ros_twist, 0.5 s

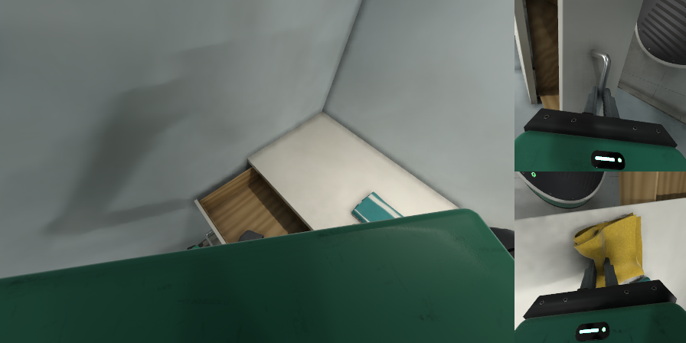R 183 -448 822, 31 20 -93, 79 49 37, 15. L 299 158 716, 36 -65 -66, -34 57 -75, 12. Base. Camera 119 -9 1610, 52 -8 -85, -14 -99 0

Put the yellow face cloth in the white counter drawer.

right_twist: {linear: {x: 0.058, y: 0.031, z: 0.140}, angular: {x: -0.11, y: 0.18, z: -0.08}}
right_gripper: {position: 0.008}
left_twist: {linear: {x: 0.000, y: 0.000, z: 0.000}, angular: {x: 0.00, y: 0.00, z: 0.00}}
left_gripper: {position: 0.006}
cmd_vel: {linear: {x: 0.000, y: 0.000}, angular: {z: 0.000}}
